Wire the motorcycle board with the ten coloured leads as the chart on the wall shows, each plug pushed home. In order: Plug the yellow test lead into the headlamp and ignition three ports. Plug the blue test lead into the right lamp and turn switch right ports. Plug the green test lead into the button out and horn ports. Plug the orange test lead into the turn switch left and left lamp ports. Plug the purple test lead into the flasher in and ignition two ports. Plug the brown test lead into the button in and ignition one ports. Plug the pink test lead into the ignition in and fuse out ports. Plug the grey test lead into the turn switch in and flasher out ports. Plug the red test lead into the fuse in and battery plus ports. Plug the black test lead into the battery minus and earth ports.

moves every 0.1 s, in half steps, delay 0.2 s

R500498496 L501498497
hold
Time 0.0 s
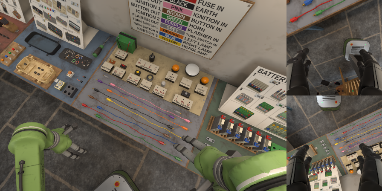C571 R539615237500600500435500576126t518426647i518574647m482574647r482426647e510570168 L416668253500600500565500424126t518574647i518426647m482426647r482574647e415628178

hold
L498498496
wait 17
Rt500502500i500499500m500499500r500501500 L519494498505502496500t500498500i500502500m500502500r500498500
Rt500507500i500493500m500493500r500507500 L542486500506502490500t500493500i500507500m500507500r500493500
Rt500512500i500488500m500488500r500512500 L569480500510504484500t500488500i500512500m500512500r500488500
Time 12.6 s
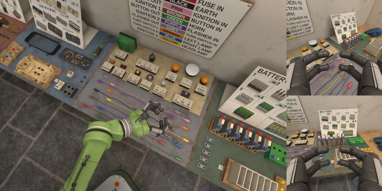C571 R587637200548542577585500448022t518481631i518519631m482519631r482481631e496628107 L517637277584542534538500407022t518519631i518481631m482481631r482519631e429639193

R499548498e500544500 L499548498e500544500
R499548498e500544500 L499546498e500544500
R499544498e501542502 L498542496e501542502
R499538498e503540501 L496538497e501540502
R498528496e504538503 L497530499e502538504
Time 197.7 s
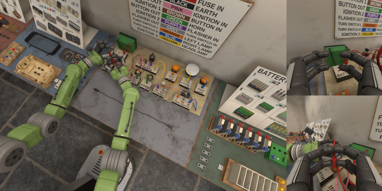C571 R451667366453503588588500547000t518493631i518505631m482511630r482488630e469650236 L443672390570504571571501430022t518519631i518481631m482481631r482519631e383659271

R500532500 L491492500
R506530488
R509522482
R515514475
R517508472
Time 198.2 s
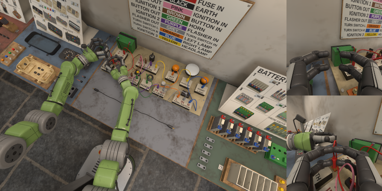C571 R451676368454503589589500546000t518493631i518505631m482511630r482488630e470649239 L439672392570504571571501430022t518519631i518481631m482481631r482519631e381658272

R517500474
R514496478
R510496484
hold
R502498495
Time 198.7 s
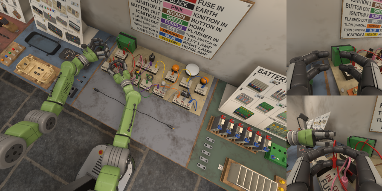C571 R454677362454503589589500546000t518493631i518505631m482511630r482488630e471653233 L439672392570504571571501430022t518519631i518481631m482481631r482519631e381658272

hold
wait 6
R502496495
hold
hold
hold
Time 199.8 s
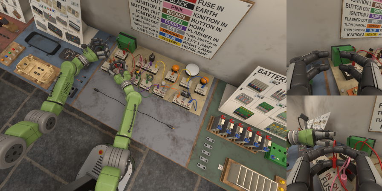C571 R455677362454503589589500546000t518493631i518505631m482511630r482488630e471654233 L439672392570504571571501430022t518519631i518481631m482481631r482519631e381658272

R499504494
R499508494
R499508494
R500506496
R500508496
R500508496
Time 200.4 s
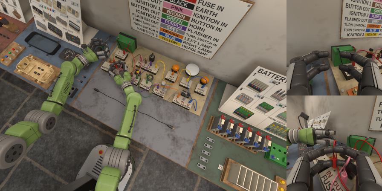C571 R455679362454503589589500546000t518493631i518505631m482511630r482488630e471654233 L439672392570504571571501430022t518519631i518481631m482481631r482519631e381658272

R500506496
hold
Rm500476482
hold
hold
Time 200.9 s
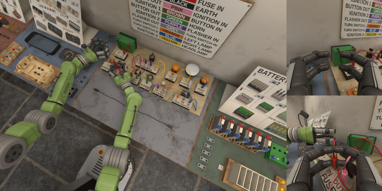C571 R454680362454503588589500546000t518493631i518505631m482511630r482488630e471654233 L439672392570504571571501430022t518519631i518481631m482481631r482519631e381658272

R502508495
R501514493
R503520492
R503524492
R502526490
R500528491
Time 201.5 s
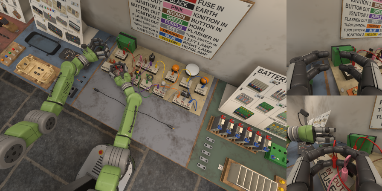C571 R455681361454502589589499547000t518493631i518505631m482511630r482488630e471653234 L439672392570504571571501430022t518519631i518481631m482481631r482519631e381658272

R500528491 L502500499
R501522493
hold
hold
hold
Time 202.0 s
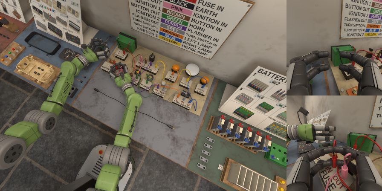C571 R455682361453502589589499547000t518493631i518505631m482511630r482488630e471653235 L439672392570504571571501430022t518519631i518481631m482481631r482519631e381658272

R501508493
R500498496
R501494497
hold
R500498496
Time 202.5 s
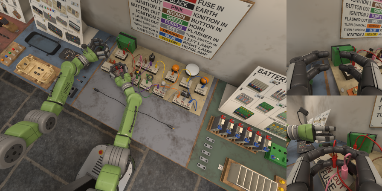C571 R455682362453504588588500547000t518493631i518505631m482511630r482488630e471653234 L439672393570504571571501430022t518519631i518481631m482481631r482519631e381658272

R500502496
hold
hold
hold
Rt500515488i500477481m500478484r500522484 L497498495501500502500
R501500497t500505494i500490490m500489492r500512492 L495496489500502504500
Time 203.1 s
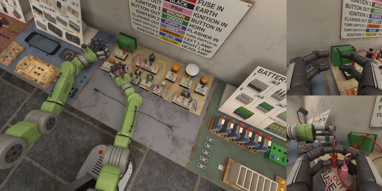C571 R455682361454503589589500546000t518493631i518505631m482511630r482488630e471653234 L439672392570504571571501430022t518519631i518481631m482481631r482519631e381658272

Rt500492499i500508498m500503499r500498499 L491494482498506510500
Rt500488500i500514499m500508500r500493500 L489492477498510514500
Rt500487501i500516500m500510501r500492501 L487490473498512519500
R500494496t500492501i500514501r500492501 L485488469498512519500
R501474493t500498500i500506501m500503501r500497501 L486488467496512520500
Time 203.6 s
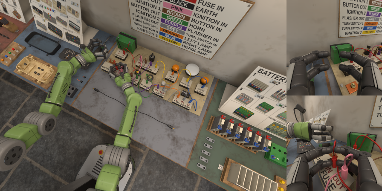C571 R455683362454503589589500546017t518483631i518516630m482516630r482484630e471653234 L437671388573512567567507426022t518519631i518481631m482481631r482519631e379659269

R504454489i500500501 L490490465496514520500
R507426486m500499500r500501500 L492488464496514520500
R510410480 L493488463498514519500e496504495
R526426457 L498490463498512519500e498506496
R545456432496498497500 L502490462497512521500
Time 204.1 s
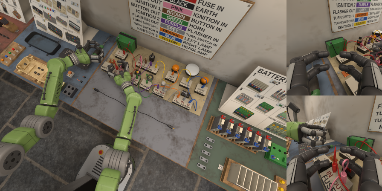C571 R455672360454503589589500546023t518481631i518520631m482520631r482480631e470655228 L434669380577526559557514419022t518519631i518481631m482481631r482519631e377660266

R565480418491496491500 L505488460497514521500
R577490419487492486500 L507488459496514520500
R584498420483490484500 L511490457496512520500
R585500422482490482500 L514492456496512520500
R584500420480490481500 L516492455496514520500
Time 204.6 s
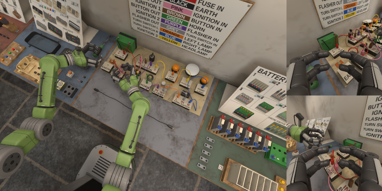C571 R470663342452513587587497549023t518481631i518520631m482519631r482481631e474658214 L434667370577541550545521413022t518519631i518481631m482481631r482519631e378661264

R584498420479490479500e530478484 L518490454496514520500e505496502
R580498417478488477500 L521490450496514520500
R576500417475488476500 L524488449498512519500
R568500419472488474500 L526490448496512520500
R559498421472486474500 L527490449496512520500
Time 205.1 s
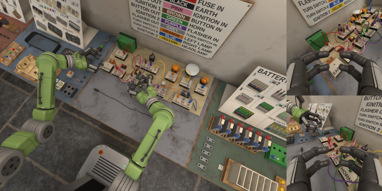C571 R491664322450537578582491557023t518481631i518520631m482519631r482481631e481654209 L439666358573555540531525408022t518519631i518481631m482481631r482519631e380660262

R550498425472486474500 L526492452496512520500
R542500431472486474500 L526492457497512517500
R530500446476488478500 L518492467497510512500
R519500460483490484500 L511496477499506507500
R508500479491494491500
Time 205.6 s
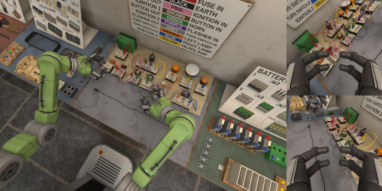C571 R506665301455567560573488568023t518481631i518520631m482519631r482481631e486648209 L446664345566568531516527405022t518519631i518481631m482481631r482519631e384659261

hold
hold
R497498499 L499498498
hold
hold
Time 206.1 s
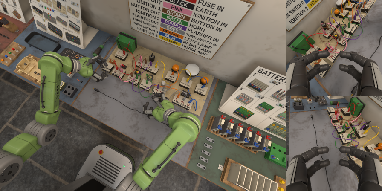C571 R507665299457571556570488570023t518481631i518520631m482519631r482481631e486647209 L447664344566569530515527405022t518519631i518481631m482481631r482519631e385658261

R496500497
R496500500
hold
hold
hold
B501504500
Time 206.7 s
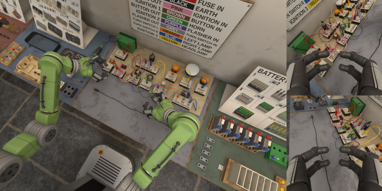C571 R507665299457571556570488570023t518481631i518520631m482519631r482481631e486647209 L447664344566569530515527405022t518519631i518481631m482481631r482519631e385658261

B506514500
B513528500
L492502506498500501500 B519540500
B522549500
R492500506 B524553500
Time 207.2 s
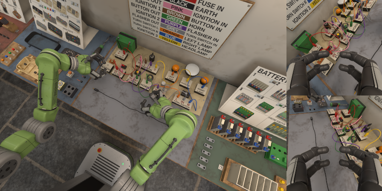C571 R501665306456570556570488570023t518481631i518520631m482519631r482481631e479647218 L441664351565570530515528405022t518519631i518481631m482481631r482519631e378658270

B523551500
R503496492500500500500 B520543500
B515531500
B508516500
hold
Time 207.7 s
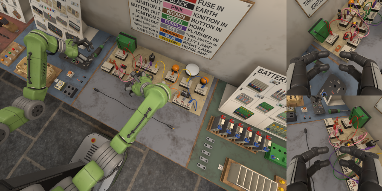C571 R482665329457571555570488570023t518481631i518520631m482519631r482481631e463646238 L422665374566570529515526405022t518519631i518481631m482481631r482519631e362658290

hold
hold
hold
hold
hold
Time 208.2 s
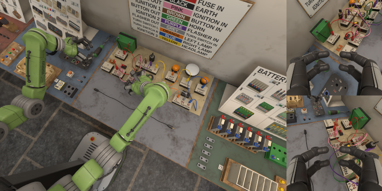C571 R483665328457571556570488570023t518481631i518520631m482519631r482481631e462646238 L424664373565570530515527405022t518519631i518481631m482481631r482519631e361658291

hold
hold
hold
hold
R511506486496498495500 L502506486499504507500
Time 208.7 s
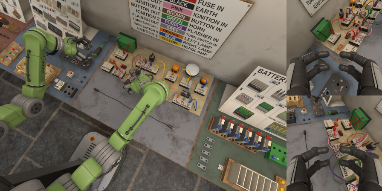C571 R483665328457571556570488570023t518481631i518520631m482519631r482481631e462646239 L423664374565570530515527405022t518519631i518481631m482481631r482519631e361658291

R526514470491496491500 L502516472497508512500
R542524449486494485500 L506526453497514521500
R555532434480492481500 L511532439496518529500
R562536426478490477500 L512534432495520531500
R564536425478490477500 L512536432495520531500
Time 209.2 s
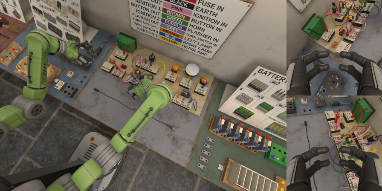C571 R493671317463581545565488575023t518481631i518520631m482519631r482481631e464645237 L424670363555581522500526403022t518519631i518481631m482481631r482519631e363658288

R562538426476490478500 L512538432493520532500
R563536428475492476500 L512538432493520532500
R563536428475492476500 L512538432493520532500
R562538426477490475500 L512538432493522532500
R562538426478490477500 L512538432495520531500
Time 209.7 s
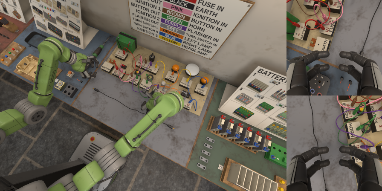C571 R510681298477594525556492582023t518481631i518520631m482519631r482481631e467644235 L427681345533594509477518404022t518519631i518481631m482481631r482519631e367658283

R562538426476490478500e507506492 L512538432495520531500e513500489
R563536428475490476500 L512538432493520532500e524496486
R559534429477492475500 L511536435493520532500e524486484
R548528444482494480500 L510530446495516527500
R534520459487494486500 L504520463497512517500
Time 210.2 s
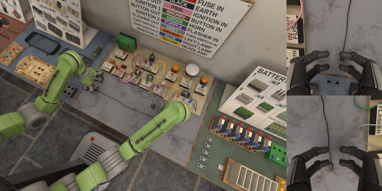C571 R527692279495600505548498588023t518481631i518520631m482519631r482481631e469648233 L430691328506600501456504410022t518519631i518481631m482481631r482519631e373656278

R516510477493496490500 L501512479497506508500
R503502492 L498504492499502503500
hold
hold
L497498499
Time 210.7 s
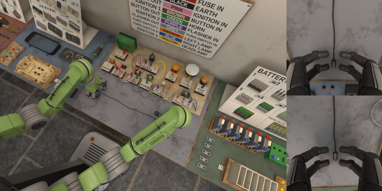C571 R530694275500600501546500589023t518481631i518520631m482519631r482481631e469650232 L430694324500600500453500412022t518519631i518481631m482481631r482519631e375655276

hold
hold
R498498501
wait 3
R496504502 L496504502
R495510503 L493512503500498500500
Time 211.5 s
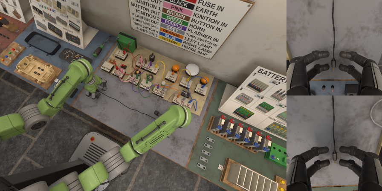C571 R530694275500600500546500589023t518481631i518520631m482519631r482481631e469650232 L430693324500600500453500412022t518519631i518481631m482481631r482519631e375655276

R494520505498502501500 L491520504
R495524504 L491526504500498500500
R496522502500500500500 L495524503
R497516499 L496518502
Le494494496
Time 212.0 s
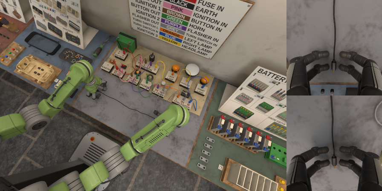C571 R530699276499600500547501588023t518481631i518520631m482519631r482481631e468652233 L429699325499600500454500411022t518519631i518481631m482481631r482519631e374658276

L496502497
R497498499
hold
hold
hold
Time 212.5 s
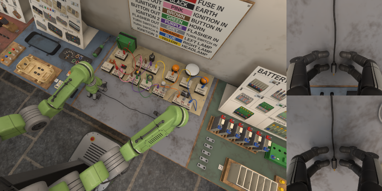C571 R530700276500600500547500588023t518481631i518520631m482519631r482481631e468653232 L429700325500600500454500411022t518519631i518481631m482481631r482519631e373658276

L496500502
L497500504
L496500502
hold
Lr500499500
hold
Rt500504500i500494500m500495500r500505500 Lt500495500i500505500m500505500r500495500
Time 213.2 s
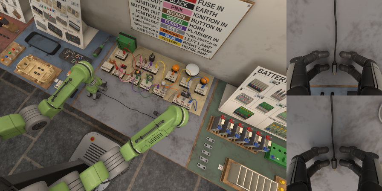C571 R530700276500600500547500588023t518481631i518520631m482519631r482481631e468653232 L429700326500600500454500411022t518519631i518481631m482481631r482519631e373658276

Lr500495500
Rt500504500m500495500r500505500 Li500505500m500505500r500495500
Rt500503500i500494500m500495500r500505500 Lt500497500i500505500m500505500r500495500
Rt500503500i500494500m500495500r500505500 Lt500497500i500505500m500505500r500495500
Rt500503500m500495500r500502500 Li500505500m500501500r500499500
Rt500504500i500494500m500500499r500500499 Lt500497500i500505500m500499500
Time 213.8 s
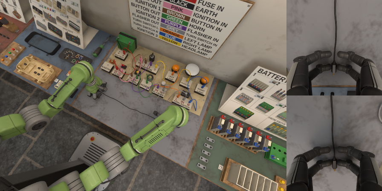C571 R530700276500600500547500588009t519486631i518511631m482513631r482487631e468653232 L429700326500600500454500411009t518513631i518488631m482487631r482513631e373658276

Rt500504500i500494499m500501499 Lt500496500i500505500r500500499
Rt500504500r500500499 Lt500496500i500505500
Rt500504500i500494500 Lt500496500i500505500
Rt500504500 Lt500496500i500505500
Rt500505499i500494499 Lt500495500i500506500
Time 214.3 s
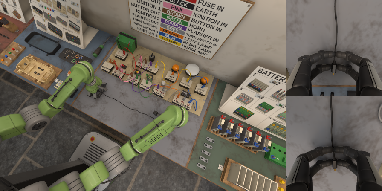C571 R530700276500600500547500588000t519491631i518506632m482514631r482486631e468653232 L429700326500600500454500411000t518509631i518494631m482486631r482514631e373658276

Rt500503497i500494496m500496498r500504498 Lt500498498i500504497m500504498r500497498
Rt500505496i500491494m500493497r500507497 Lt500491493i500515490m500514492r500486493
Ri500492494 Lt500485488i500523481m500523485r500478486
Ri500492495 Lt500483487i500526479m500525483r500476483
Rm500495498 Lt500484488i500523481m500522485r500478485
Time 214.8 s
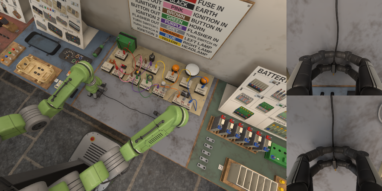C571 R530700276500600500547500588000t519491632i518505632m482512630r482487630e468653232 L429700326500600500454500411000t518507631i518495631m482488629r482511629e373658276

Lt500487491i500520485m500519489r500481489
Lt500487490i500521484m500519488r500480488
Lt500486489m500520487
Li500522483r500479487
R497492499 L498492501499498498500t500485489i500523482m500521486r500478486
R496476502 L499474503501498497500t500485488i500523481m500522485r500478485
R488460508504504503500 L503458510501496493500t500484488i500524481r500477485
R473450522509510505500m500495497 L507454523501492484500i500524480m500524484r500477484
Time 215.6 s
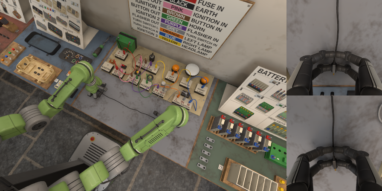C571 R529698276500600500547500588000t519491632i518505632m482512630r482488630e468652232 L429698326500600500455500411000t518507630i518496630m482489629r482511629e373657276

R457450536515516508500t500506496i500491494m500494497r500506497 L511458537501486475500
R446456548520520510500t500507496i500490494m500493497r500507497 L514464547502482468500
R441462553521522512500t500507495i500489493m500492496r500508496 L517470549501480466500t500484487
R439464554522524514500t500508495i500488493r500509496 L517472549502480468500
R439464554522524514500i500487492m500491495r500510495e479498492 L517472549504482467500
